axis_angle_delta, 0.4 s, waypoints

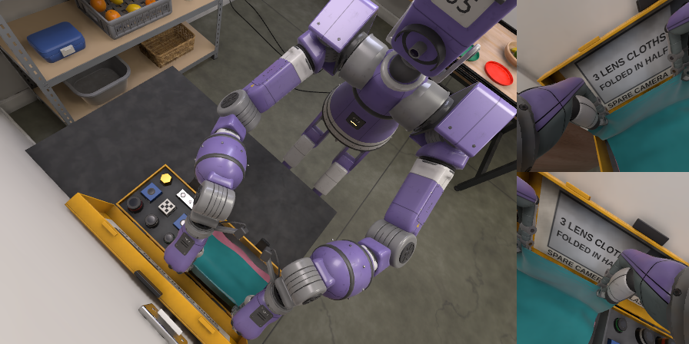R 676 -72 940, 0 10 -99, 100 2 0, 0, tips 15 44 123, 22 51 126, 2 46 125, -13 47 122. L 673 94 940, 1 -10 -99, -100 -1 -1, 0, tips 13 -45 124, 22 -50 126, 3 -51 127, -13 -47 122. Base. Camera 718 -11 1663, -44 -13 -89, -64 74 21

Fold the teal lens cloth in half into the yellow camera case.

right position: -0.4 0.0 -0.4; thumb: 0.4 2.9 -1.5; index: -0.3 -2.1 -1.0; middle: 0.3 -0.9 -0.5; ring: 0.0 0.0 0.0
left position: -0.3 0.0 -0.4; rotation: 0.07 -0.83 0.56 0.1; thumb: 0.6 -3.1 -1.6; index: -0.4 2.0 -1.0; middle: 0.2 1.4 -0.8; ring: 0.0 0.0 0.0
base: 0.0 0.0 0.0
